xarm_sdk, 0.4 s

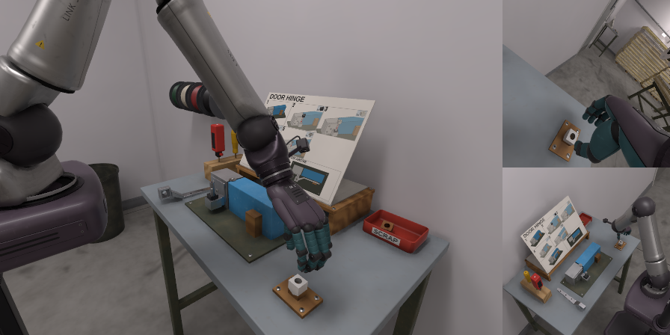R 422 -303 106, 0 0 -100, 3 -100 0, 42, tips 15 18 124, 21 75 125, 4 75 126, -13 76 122, -27 78 110. Base. Camera 117 -547 416, 57 74 -35, 79 -61 -1
arm.set_servo_cartesian([422.4, -302.5, 106.5, -179.8, 0.0, 1.7])
arm.set_gripper_position(370)
arm.move_thumb(14.7, 18.2, 124.4)
arm.move_index(20.5, 74.8, 125.5)
arm.move_middle(4.0, 75.3, 125.6)
arm.move_ring(-12.9, 75.7, 121.6)
arm.move_little(-27.3, 78.1, 109.6)
base.move(0.0, 0.0, 0.0)

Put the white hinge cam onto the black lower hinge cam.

arm.set_servo_cartesian([417.3, -301.1, 81.7, -179.9, 0.0, 0.6])
arm.set_gripper_position(373)
arm.move_thumb(14.8, 18.0, 124.4)
arm.move_middle(4.0, 75.4, 125.5)
arm.move_little(-27.3, 78.2, 109.6)
base.move(-0.2, 0.2, 0.0)
